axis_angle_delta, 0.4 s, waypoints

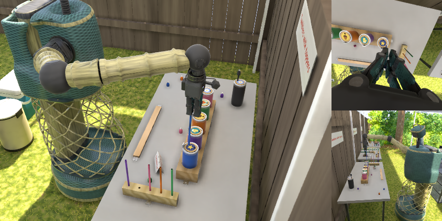R 841 -387 379, 0 0 -100, -4 -100 0, 6. Base. Camera 1066 -1312 1147, -27 73 -63, 94 34 -1

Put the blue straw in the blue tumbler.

position: 2.2 2.3 -1.8; rotation: 0.05 -0.08 1.00 6.3; gripper: 0.4
base: 0.0 0.0 0.0
